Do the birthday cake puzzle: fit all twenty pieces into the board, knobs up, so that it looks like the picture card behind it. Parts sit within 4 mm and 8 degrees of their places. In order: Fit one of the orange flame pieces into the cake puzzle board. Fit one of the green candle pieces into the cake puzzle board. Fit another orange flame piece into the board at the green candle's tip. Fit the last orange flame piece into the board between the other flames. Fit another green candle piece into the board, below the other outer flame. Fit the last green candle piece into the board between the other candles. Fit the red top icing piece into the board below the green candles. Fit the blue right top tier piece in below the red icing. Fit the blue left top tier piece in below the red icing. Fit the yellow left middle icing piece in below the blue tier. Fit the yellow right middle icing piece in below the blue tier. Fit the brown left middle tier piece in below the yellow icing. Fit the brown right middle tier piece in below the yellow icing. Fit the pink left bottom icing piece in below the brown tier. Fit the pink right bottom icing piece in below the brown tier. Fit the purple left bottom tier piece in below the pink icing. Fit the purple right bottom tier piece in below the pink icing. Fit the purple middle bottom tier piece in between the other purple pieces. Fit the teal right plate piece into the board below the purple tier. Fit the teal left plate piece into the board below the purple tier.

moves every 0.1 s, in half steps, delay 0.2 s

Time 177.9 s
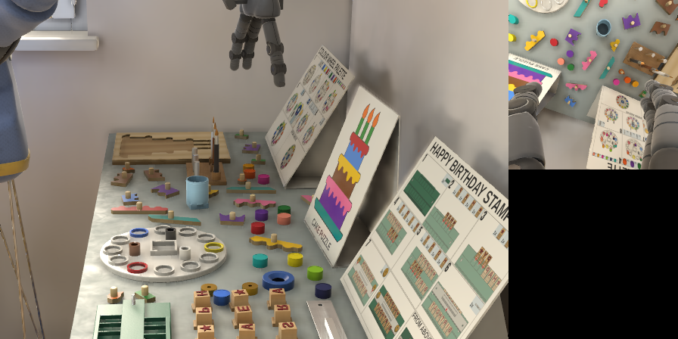C518 R505584692500600501456500590152t500408677i515590678m485590678e473480588

R497498502
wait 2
Re504500495
R497498499
Re508496497
Re509494496
Re511490498
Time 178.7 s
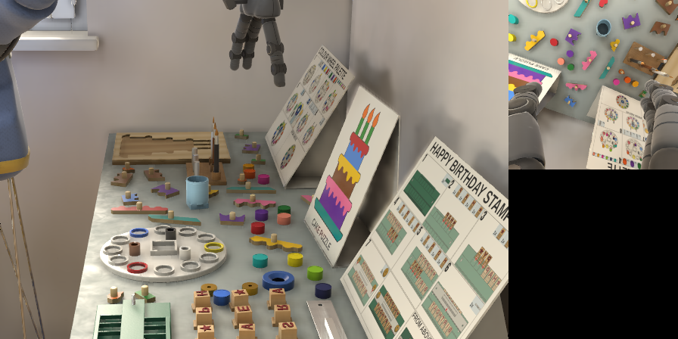C518 R505584692500600500456500590152t500408677i515590678m485590678e474480588

Re511492498
Re511492498
Re512488497
Re512486497
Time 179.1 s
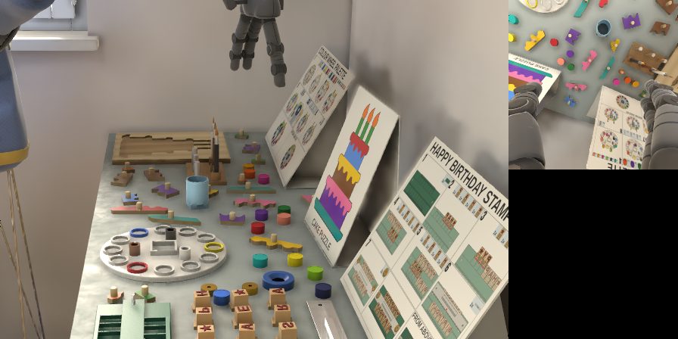C518 R505584692500600500456500590152t500408677i515590678m485590678e475476588

Re513484498
Re515486497
Re516484499
Re516482499
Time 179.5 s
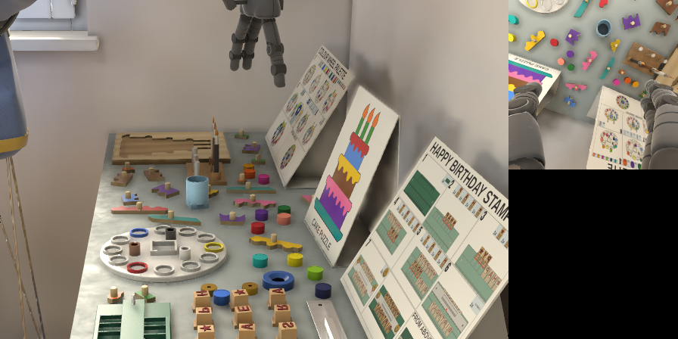C518 R505584692500600500456500590152t500408677i515590678m485590678e477473589

Re516480499
Re516480499
R496498501e514480500
Re514482500
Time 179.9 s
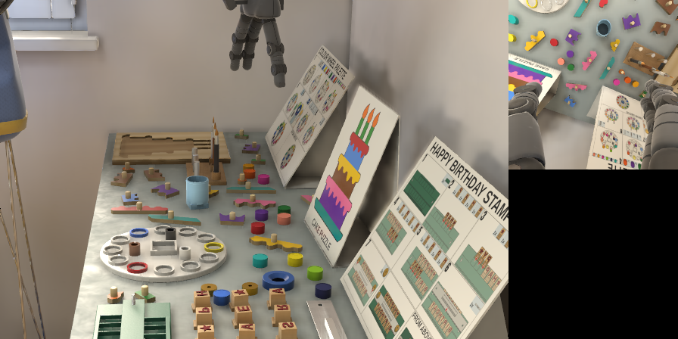C518 R505584692500600500456500590152t500408677i515590678m485590678e481467590

Re514484500
R496496501e514484500
Re514484500
Re514484500
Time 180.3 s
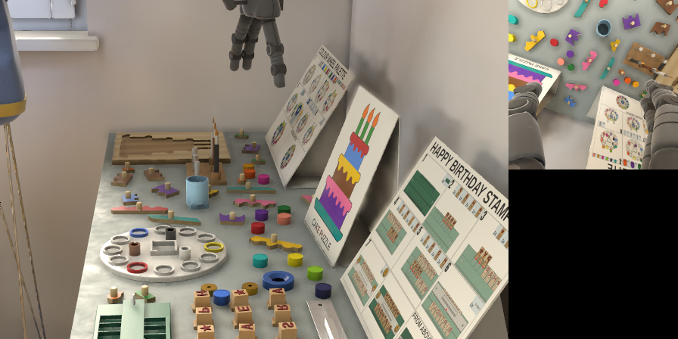C518 R505584692500600500456500590152t500408677i515590678m485590678e484462591

Re516484502
Re516482502
Re514480503
Re513484501
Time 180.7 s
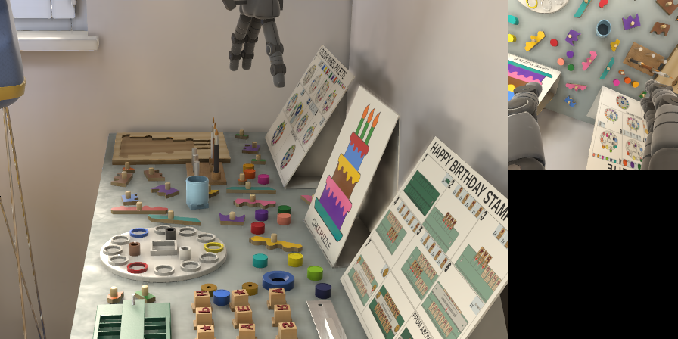C518 R505584692500600500456500590152t500408677i515590678m485590678e486459592

Re513484501
R497496499e513484501
Re514484503
Re515484504
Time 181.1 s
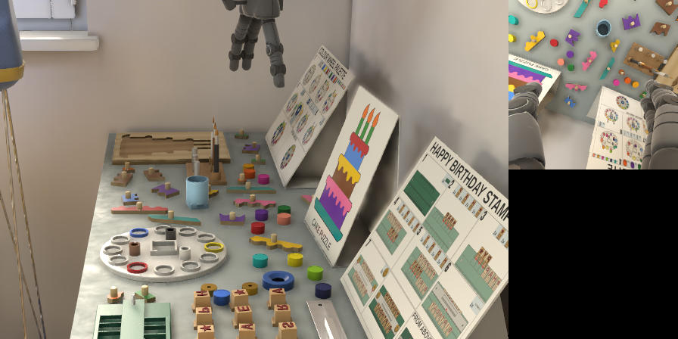C518 R505584692500600500456500590152t500408677i515590678m485590678e490453594

Re513482506
R496496501e511486502
Re509490499
Re507492500
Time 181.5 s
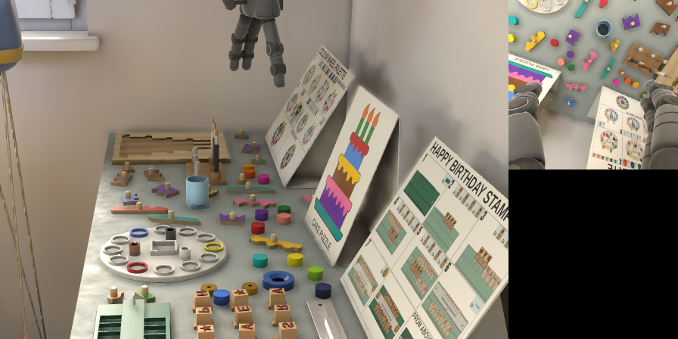C518 R505584692500600500456500590152t500408677i515590678m485590678e493448596

Re506494501
Re504496499
hold
Re503500498
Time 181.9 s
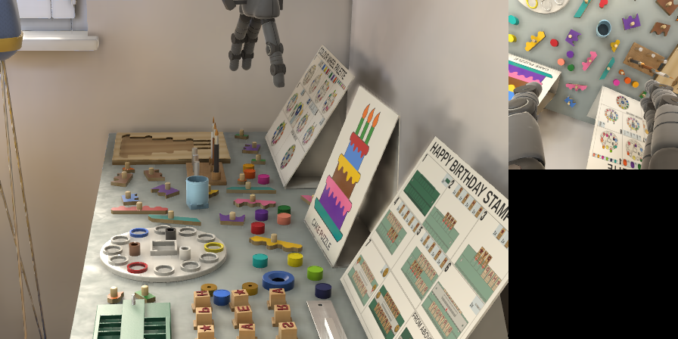C518 R505584692500600500456500590152t500408677i515590678m485590678e494446597

hold
R497494502
hold
hold
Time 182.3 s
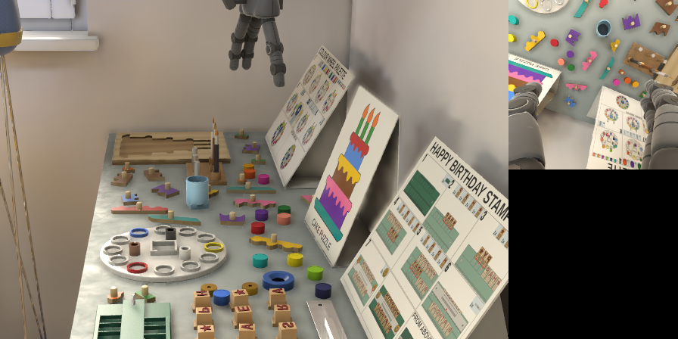C518 R505584692500600501456499590152t500408677i515590678m485590678e495445597

hold
R487504506500490500500t500505500i500495500m500495500e507522493
R476510514500480500500t500512500i500488500m500488500e514544493
R461520521499468498500t500511500i500489500m500489500e522562500
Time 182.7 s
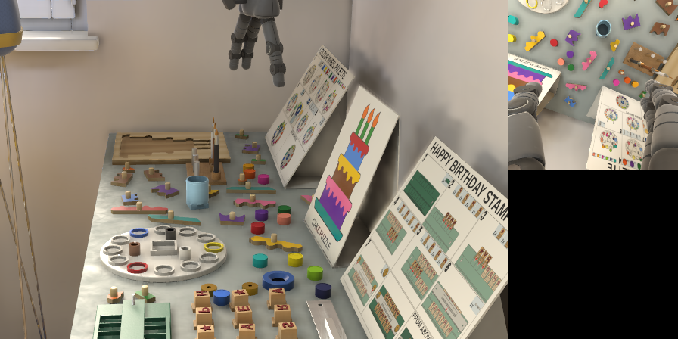C518 R504584692500600501456499590152t500408677i515590678m485590678e495445597

R451526528499458498500t500510499i500490499m500490499e525572510
R448530530500454500500t500507499i500490499m500490499e524566515
R446530531500452500500t500506500i500489500m500489500e522544522
R445530529500452500500t500506500i500488500m500488500e519526536
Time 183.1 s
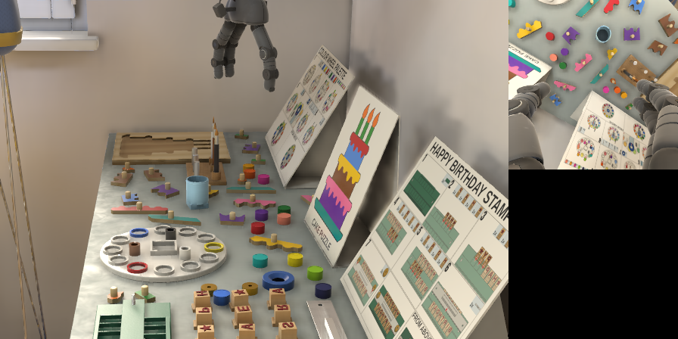C518 R497589696500600500435500576129t500423677i515575678m485575678e499456598

R445528529500454500500t500507500i500488500m500488500e518518541
R448528530500454500500t500508500i500488500m500488500e518516541
R448530530501454502500t500508500i500488500m500488500e516518542
R447530528501454502500t500508500i500488500m500488500e515518545
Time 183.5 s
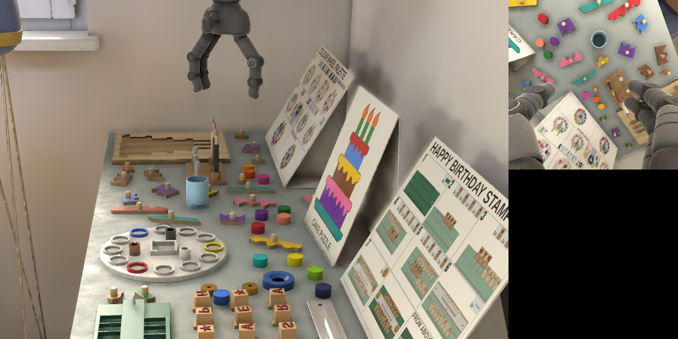C518 R486596702501600500413501550106t500431677i515560678m485560678e503462607

R448530530500454500500t500509500i500488500m500488500
R446528531500454500500t500509500i500488500m500488500
R446528531501454502500t500510500i500488500m500488500
R445530529501452502500t500510500i500488500m500488500
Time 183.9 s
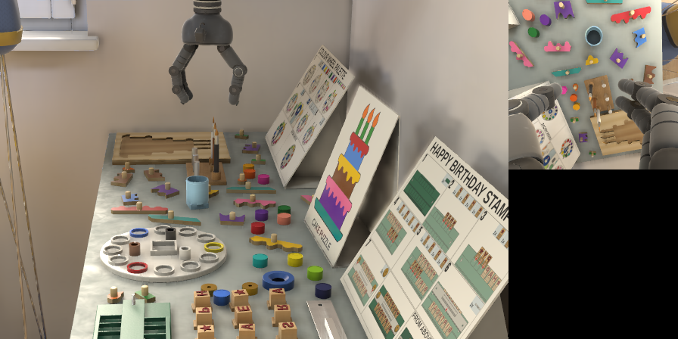C518 R476603708500600500402500518081t500442677i515546678m485546678e507464619

R447530528500454500500t500512500i500488500m500488500e513522556
R448530530500454500500t500512500i500488500m500488500e510520563
R449528531500454500500t500512500i500488500m500488500e510524558
R448532530500454500500t500512500i500489500m500489500e508532559
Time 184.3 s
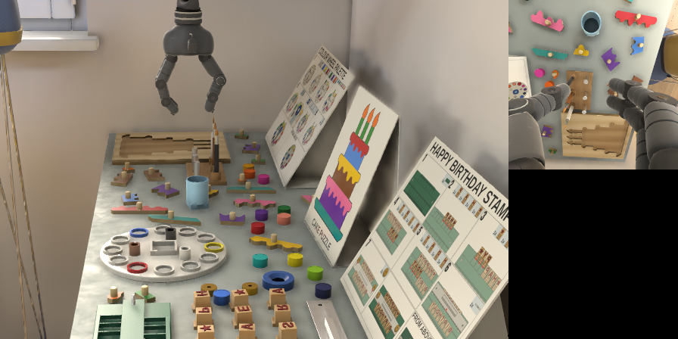C518 R464611715500600500402500480050t500457677i515529678m485529678e511470636

R447532528501454502500t500512500i500495500m500495500e505532562
R447534528501454502500t500512500i500496500m500496500e503534563
R447534528502454499500t500509500i500499500m500499500e503532563
R446534531502452499500t500506498i500493498m500493498
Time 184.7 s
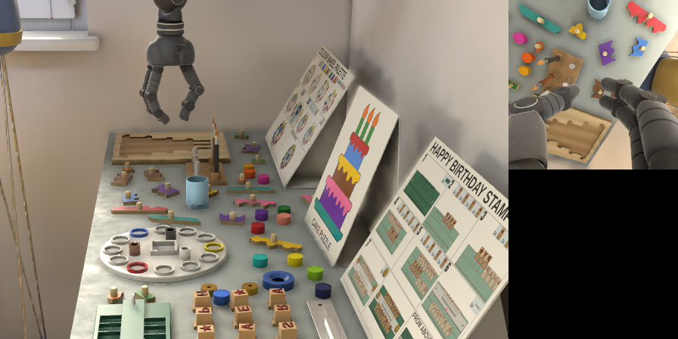C518 R455617720500600499412500452027t500470677i515520678m485520678e512474648

R446534531500452500500t500503500i500499500m500499500
R448534530500454500500t500506498i500496499m500496499
R447534528500454500500t500514496i500491497m500491497
R448534530501454502500t500501500i500501500m500501500e491536566
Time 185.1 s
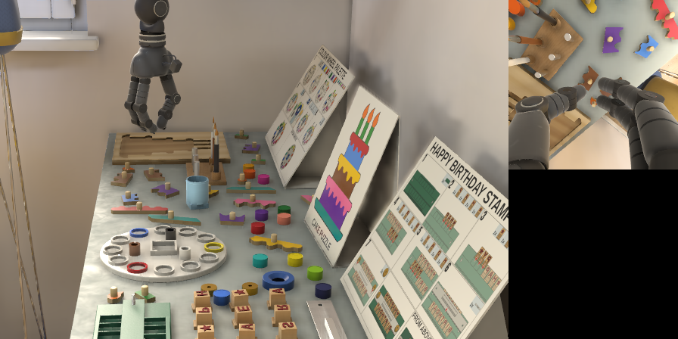C518 R442626727500600499437500423015t500479676i515516678m485516678e511483668

R447534528501454502500t500497502i500505501m500505501
R448534530500452500500t500494503i500507502m500507502
R447534528500452500500
R448534530500454500500
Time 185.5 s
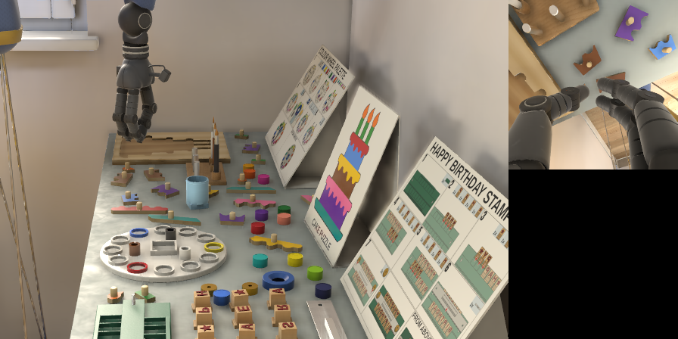C518 R433632732500600500462500407012t500482676i515516677m485516677e509489679

R449534529502456499500e482534563
R458528523502464499500
R468520517500474500500
R482508509501486502500
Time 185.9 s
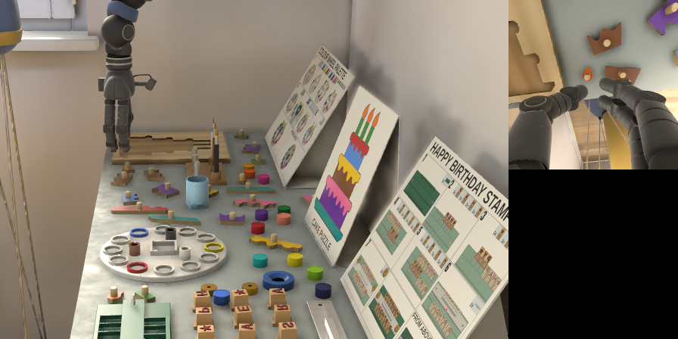C518 R422641739501600500497500400015t500480677i515518678m485518678e504498698

hold
R500498500500500500500
hold
R499500503
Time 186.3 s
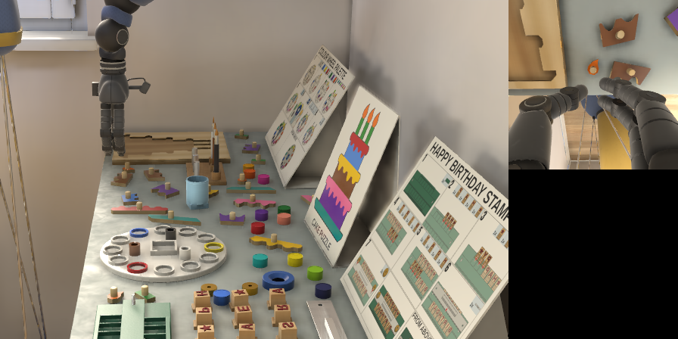C518 R420642740500600500503500400015t500480677i515518678m485518678e503500700

R512512504
R525524505
R521532503500502500500
R511532502e506544470
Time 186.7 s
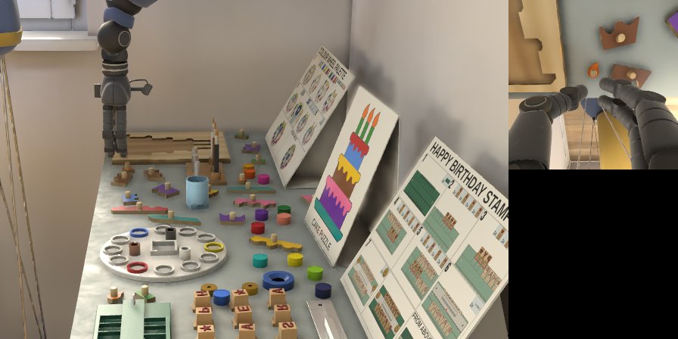C518 R423645740500600499503499400015t500480677i515518678m485518678e504501698

R501526502e505552468
R498520501e505546471
Re502528482
R496504501
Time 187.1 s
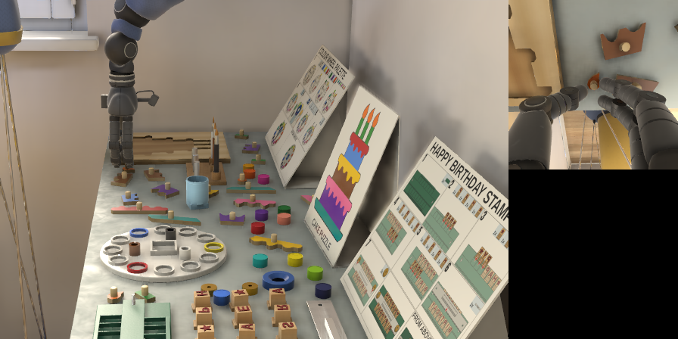C518 R425651741500600499502499400015t500480677i515518678m485518678e504510693

hold
hold
hold
hold
R498496501
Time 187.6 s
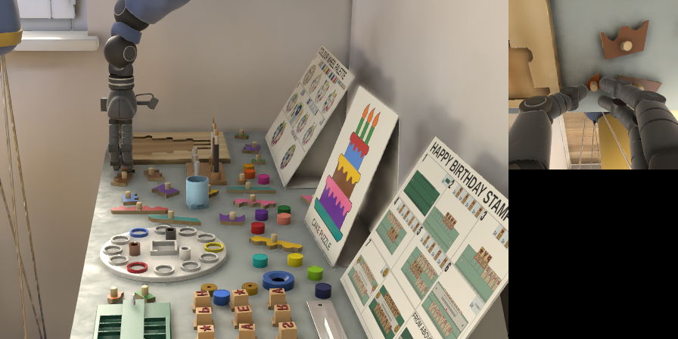C518 R425651741500600500502500400016t500480677i515518678m485518678e504512692

R497494502
R496496501
hold
hold
R498498501
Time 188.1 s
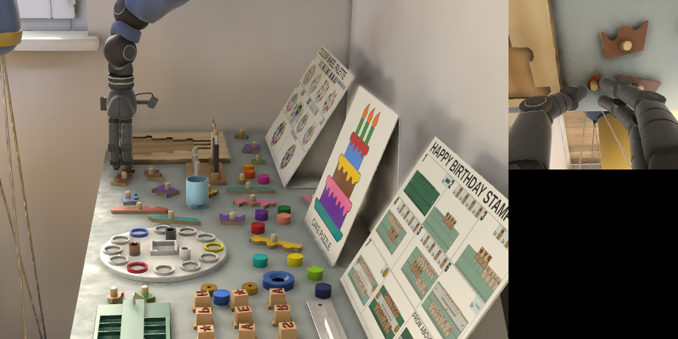C518 R424651741500600500502500400016t500480677i515518678m485518678e504511692

Rt500505500i500496500m500496500
hold
Rt500505500i500495500m500495500
Rt500505500i500495500m500495500
Rt500505500i500495500m500495500
Rt500500499i500501500m500495500
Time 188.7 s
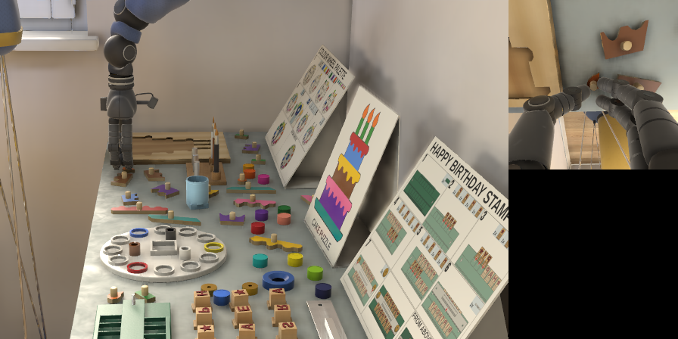C518 R425651741500600500502500400006t500485677i515514678m485514678e504511692

Rt500499499m500495500
Rt500504499i500496499m500500499
R498492501
R498482501i500496499m500502500
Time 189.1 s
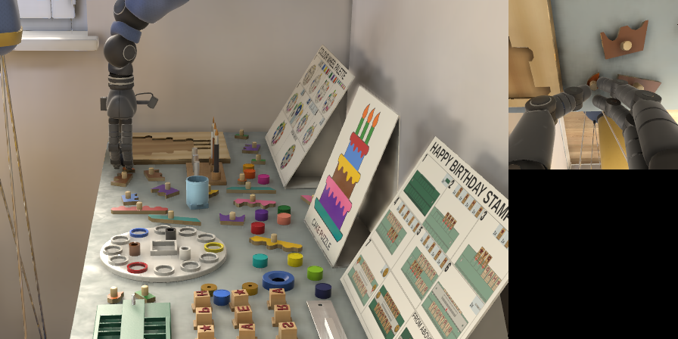C518 R425651741500600500502500400003t500486676i515515678m485508678e504511692

R499464503
R504444507
R523438523500496500500
R549446545500492500500
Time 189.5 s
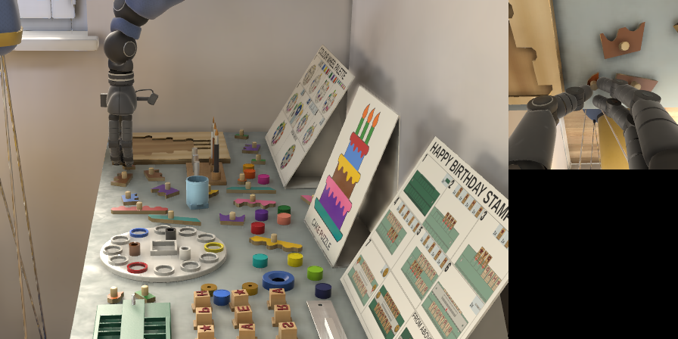C518 R425646741500600500502500400002t500488677i515514679m485510678e505506692

R574462564500492500500e507442486
R584476572500492500500e506456487
R586486575500490500500e504470492
R587492574500488500500
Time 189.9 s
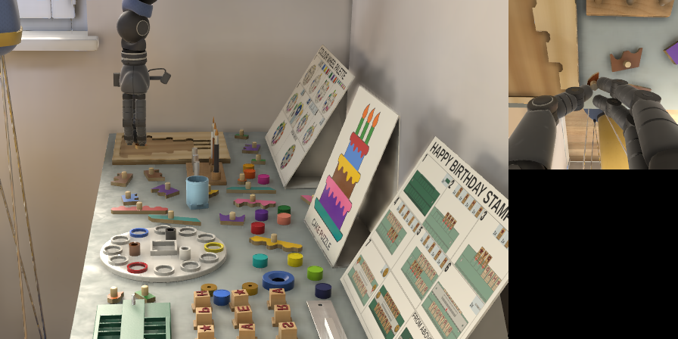C518 R434637749500600500506500400002t500488677i515514679m485510678e506497690

R586498572500488500500
R585502573500490500500
R585508573502490499500
R586512575501490497500e491500530
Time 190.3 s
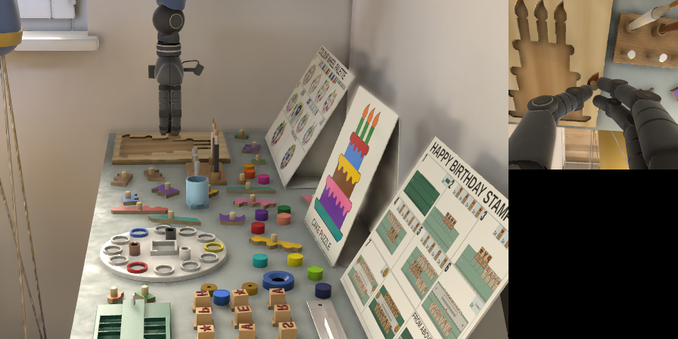C518 R455635766499600499515499401002t500488677i515514679m485510678e506492692

R574518564501490497500e489504534
R552522550502492499500
R530522528
R511510509
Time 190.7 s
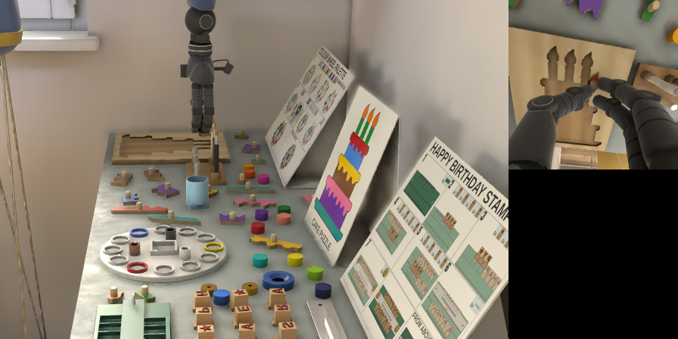C518 R472639780499600499522499402002t500488677i515514679m485510678e504493698

hold
hold
hold
hold
